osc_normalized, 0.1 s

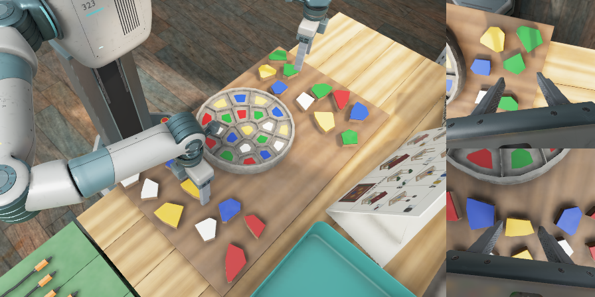R 574 -130 39, 0 0 -100, 100 -10 0, 84. L 500 427 87, 0 0 -100, -33 94 0, 76. Base. Camera 917 -364 879, -38 38 -84, 71 70 0

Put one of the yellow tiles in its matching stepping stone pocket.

[0.000, 0.000, 0.003, -0.004, 0.004, 0.000, 0.22, -0.021, -0.018, -0.001, 0.000, -0.001, -0.032, -0.19, 0.000, 0.000, 0.000]
